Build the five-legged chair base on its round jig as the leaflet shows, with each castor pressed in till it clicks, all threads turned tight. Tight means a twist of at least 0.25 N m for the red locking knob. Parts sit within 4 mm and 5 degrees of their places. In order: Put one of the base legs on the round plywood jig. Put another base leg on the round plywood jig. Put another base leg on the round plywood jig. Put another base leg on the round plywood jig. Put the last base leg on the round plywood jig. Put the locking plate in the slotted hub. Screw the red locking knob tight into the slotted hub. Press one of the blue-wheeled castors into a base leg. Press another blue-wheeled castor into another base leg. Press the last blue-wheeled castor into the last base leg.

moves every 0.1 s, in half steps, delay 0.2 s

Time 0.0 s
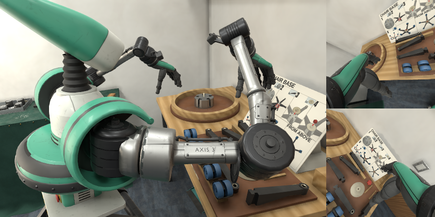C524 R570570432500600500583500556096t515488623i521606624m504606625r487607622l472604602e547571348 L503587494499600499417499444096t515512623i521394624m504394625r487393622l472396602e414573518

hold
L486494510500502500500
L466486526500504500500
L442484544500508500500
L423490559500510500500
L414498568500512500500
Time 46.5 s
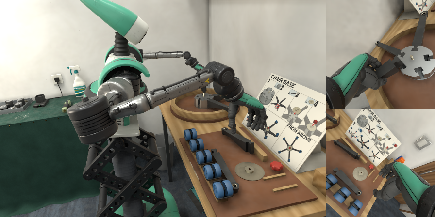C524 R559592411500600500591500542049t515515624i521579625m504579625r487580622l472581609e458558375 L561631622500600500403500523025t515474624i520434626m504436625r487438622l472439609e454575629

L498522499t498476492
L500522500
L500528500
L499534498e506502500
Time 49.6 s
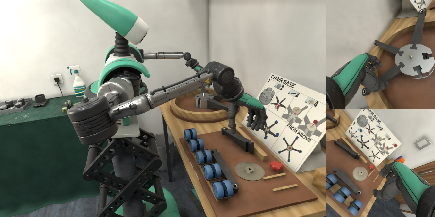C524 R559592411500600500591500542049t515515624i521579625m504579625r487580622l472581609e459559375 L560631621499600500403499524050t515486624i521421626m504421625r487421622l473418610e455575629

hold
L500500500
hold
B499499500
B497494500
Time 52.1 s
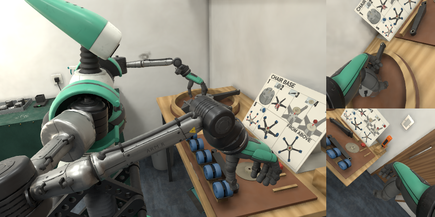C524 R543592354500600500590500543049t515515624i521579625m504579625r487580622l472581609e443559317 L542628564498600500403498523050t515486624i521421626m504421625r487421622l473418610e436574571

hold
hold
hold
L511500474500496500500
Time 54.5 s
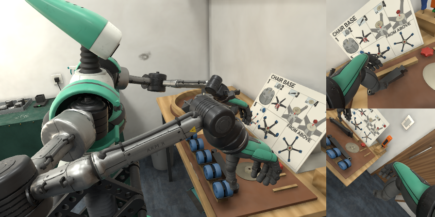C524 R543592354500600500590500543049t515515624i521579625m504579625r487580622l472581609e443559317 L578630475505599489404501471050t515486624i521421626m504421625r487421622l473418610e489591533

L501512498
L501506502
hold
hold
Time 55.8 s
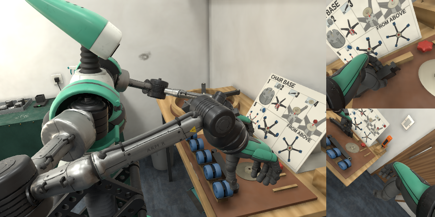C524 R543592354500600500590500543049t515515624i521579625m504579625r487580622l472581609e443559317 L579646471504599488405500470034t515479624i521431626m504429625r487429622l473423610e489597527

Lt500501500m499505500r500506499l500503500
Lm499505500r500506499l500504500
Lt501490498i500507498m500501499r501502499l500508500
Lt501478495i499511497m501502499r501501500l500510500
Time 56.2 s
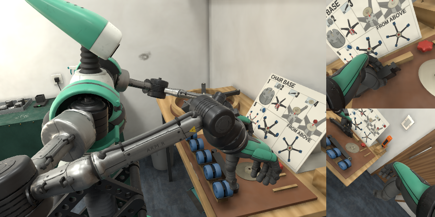C524 R543592354500600500590500543049t515515624i521579625m504579625r487580622l472581609e443559317 L579646471504599488405500470029t515477625i521432626m504434626r487436622l473427610e489597527

Lt502472492i499514496m501504498r501502500
Lm500505498r500503499
Li500515495m500506497r500504499l500502500
hold
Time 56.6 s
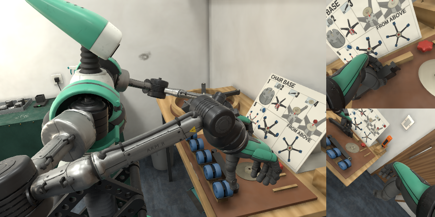C524 R543592354500600500590500543049t515515624i521579625m504579625r487580622l472581609e443559317 L579646471504599488405500470026t516475624i521434626m504435625r488437622l472437610e489597527

L500494500t501475492
L500468500
L499436504
L493412519500498500500
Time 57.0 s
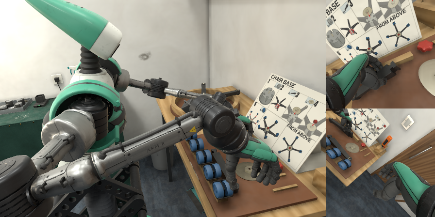C524 R543592354500600500590500543049t515515624i521579625m504579625r487580622l472581609e443559317 L579646471504599488405500470026t516475624i522434625m504435625r487438622l472439610e489597527

L484404538501494502500
L476424567503490503500e485468548
L470454590503486503500e471476560
L466480606503484503500e458488564
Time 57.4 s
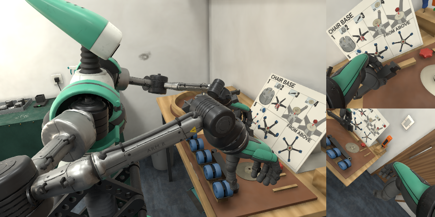C524 R543592354500600500590500543049t515515624i521579625m504579625r487580622l472581609e443559317 L578630475504599488405500468026t516475624i522434625m504435625r487437622l472439610e490592531

L463494610504484505500e453494561
L463498610504484505500i499515496m500506498r500505498e450492558
L462498609504482505500e449492554
L464498606503482503500e448490550
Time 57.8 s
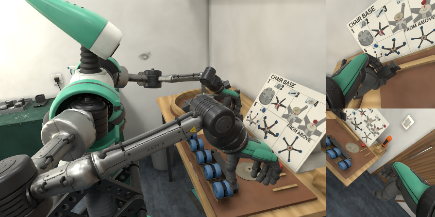C524 R543592354500600500590500543049t515515624i521579625m504579625r487580622l472581609e443559317 L572624496504599490409499458026t516475624i522434625m504435625r487437622l472439610e482589544

L464500606503484503500e447488546
L464498608504484505500e446486543
L465498610504484505500e446484538
L464498608503482503500e447482534
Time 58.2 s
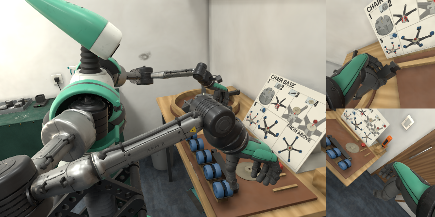C524 R543592354500600500590500543049t515515624i521579625m504579625r487580622l472581609e443559317 L564625518502600493415498447026t516475624i522434626m504435625r487438622l472439610e470587555

L462498607505482503500
L462498607505484503500
L464500606505484503500
L464498608505482503500
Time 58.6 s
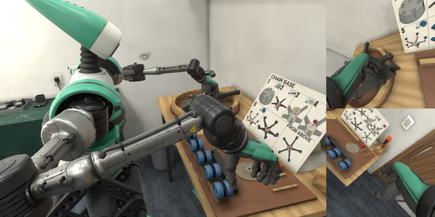C524 R543592354500600500590500543049t515515624i521579625m504579625r487580622l472581609e443559317 L557624542501600495423498437026t516475624i522434626m504435625r487438622l472439610e459583563

L464498608505482503500
L464498608505484503500
L464496606503484503500
L462498607505482503500
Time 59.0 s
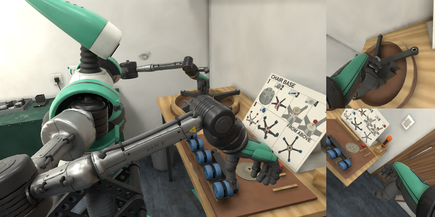C524 R543592354500600500590500543049t515515624i521579625m504579625r487580622l472581609e443559317 L549625567499600499432499427026t516475624i522434626m504435625r487438622l472439610e447579568

L464498606505482503500
L465498604505484503500t500475492e477482507
L467498597504486501500
L474504576504488501500
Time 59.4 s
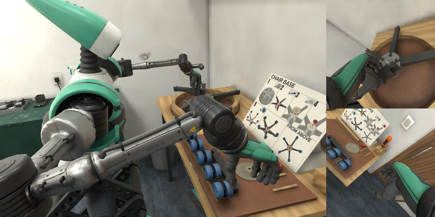C524 R543592354500600500590500543049t515515624i521579625m504579625r487580622l472581609e443559317 L542625587497600501440499420026t516475624i522434626m504435625r487438622l472439610e443577569

L483512549502492501500
L492512523
L496508507502498499500
L500504500
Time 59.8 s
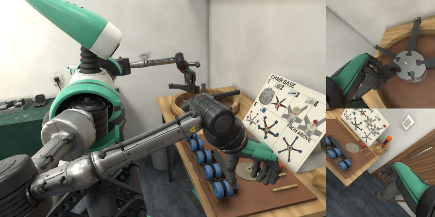C524 R543592354500600500590500543049t515515624i521579625m504579625r487580622l472581609e443559317 L537626604497600503447500415026t515475624i522434626m504435625r487438622l472439610e440575570

L499500498
hold
hold
L500502500499500504500
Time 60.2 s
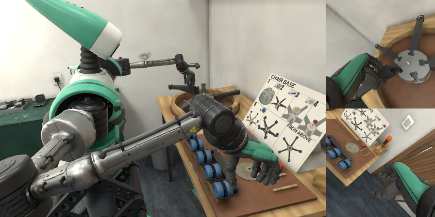C524 R543592354500600500590500543049t515515624i521579625m504579625r487580622l472581609e443559317 L537628605497600503448501415026t515475624i522434626m504435625r487438622l472439610e440576570

L499506498500500506500
L499510498500500506500
L498514499500500506500
L498518499
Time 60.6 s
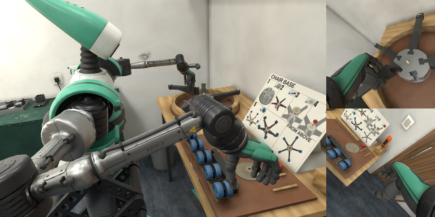C524 R543592354500600500590500543049t515515624i521579625m504579625r487580622l472581609e443559317 L537629605494600503448500415026t515475624i522434626m504435625r487438622l472439610e441576570

L499520498
L500526500
L500534500
L500538500
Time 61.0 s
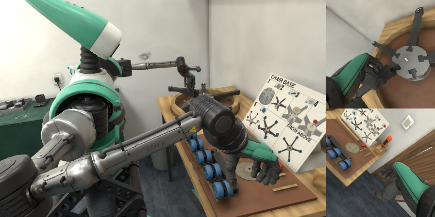C524 R543592354500600500590500543049t515515624i521579625m504579625r487580622l472581609e443559317 L536633604492600503448498415026t515475624i522434626m504435625r487438622l472439610e442577569

L500538500
L502530499
L499522498
L500510500
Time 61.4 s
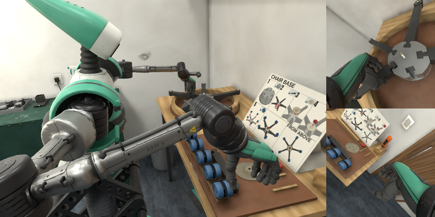C524 R543592354500600500590500543049t515515624i521579625m504579625r487580622l472581609e443559317 L536641604492600503448498415026t515475624i522434626m504435625r487438622l472439610e443580569

hold
hold
hold
Lt499481495i499512497m501504499r501504499
